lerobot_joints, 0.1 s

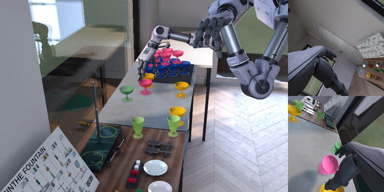R joints 27 8 76 36 -79 -50, 589 -250 118, -1 0 -100, 66 75 0, 89, tips 15 -5 124, 25 99 125, 5 99 125, -11 40 66, -27 38 59. L joints 20 19 138 -39 -109 8, 387 465 476, 10 58 -81, -68 -56 -48, 96, tips 15 12 123, 26 -105 124, 5 -106 125, -16 -106 122, -40 -102 103. Torso joints 740. Base. Camera 555 1379 762, 3 -90 -44, -100 -3 -1
{"right_j1.pos": 26.7, "right_j2.pos": 7.8, "right_j3.pos": 75.9, "right_j4.pos": 35.6, "right_j5.pos": -78.9, "right_j6.pos": -49.9, "right_grip.pos": 92, "right_thumb_x.pos": 15.0, "right_thumb_y.pos": -4.8, "right_thumb_z.pos": 123.9, "right_index_x.pos": 25.2, "right_index_y.pos": 98.5, "right_index_z.pos": 125.3, "right_middle_x.pos": 5.0, "right_middle_y.pos": 98.9, "right_middle_z.pos": 125.3, "right_ring_x.pos": -11.3, "right_ring_y.pos": 40.1, "right_ring_z.pos": 66.0, "right_little_x.pos": -27.0, "right_little_y.pos": 37.5, "right_little_z.pos": 59.4, "left_j1.pos": 19.6, "left_j2.pos": 18.6, "left_j3.pos": 138.1, "left_j4.pos": -38.8, "left_j5.pos": -108.6, "left_j6.pos": 7.8, "left_grip.pos": 100, "left_thumb_x.pos": 15.0, "left_thumb_y.pos": 12.0, "left_thumb_z.pos": 123.1, "left_index_x.pos": 25.9, "left_index_y.pos": -105.4, "left_index_z.pos": 124.4, "left_middle_x.pos": 5.0, "left_middle_y.pos": -106.2, "left_middle_z.pos": 125.3, "left_ring_x.pos": -16.1, "left_ring_y.pos": -106.4, "left_ring_z.pos": 121.7, "left_little_x.pos": -39.7, "left_little_y.pos": -102.0, "left_little_z.pos": 103.2, "t1.pos": 740.3, "forward.pos": 0.0, "left.pos": 0.0, "turn_left.pos": 0.0}

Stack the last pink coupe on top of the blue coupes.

{"right_j1.pos": 27.8, "right_j2.pos": 4.3, "right_j3.pos": 72.4, "right_j4.pos": 30.8, "right_j5.pos": -74.6, "right_j6.pos": -48.2, "right_grip.pos": 92, "right_thumb_x.pos": 15.1, "right_thumb_y.pos": -4.8, "right_thumb_z.pos": 124.0, "right_index_x.pos": 24.9, "right_index_y.pos": 98.5, "right_index_z.pos": 125.3, "right_middle_x.pos": 5.0, "right_middle_y.pos": 99.1, "right_middle_z.pos": 125.3, "right_ring_x.pos": -11.6, "right_ring_y.pos": 40.7, "right_ring_z.pos": 65.2, "right_little_x.pos": -27.1, "right_little_y.pos": 37.5, "right_little_z.pos": 59.5, "left_j1.pos": 19.6, "left_j2.pos": 18.6, "left_j3.pos": 138.1, "left_j4.pos": -38.7, "left_j5.pos": -108.7, "left_j6.pos": 7.9, "left_grip.pos": 100, "left_thumb_x.pos": 15.0, "left_thumb_y.pos": 11.9, "left_thumb_z.pos": 123.1, "left_index_x.pos": 25.9, "left_index_y.pos": -105.4, "left_index_z.pos": 124.4, "left_middle_x.pos": 5.0, "left_middle_y.pos": -106.2, "left_middle_z.pos": 125.3, "left_ring_x.pos": -16.1, "left_ring_y.pos": -106.4, "left_ring_z.pos": 121.7, "left_little_x.pos": -39.7, "left_little_y.pos": -102.0, "left_little_z.pos": 103.2, "t1.pos": 740.3, "forward.pos": 0.0, "left.pos": 0.0, "turn_left.pos": 0.0}
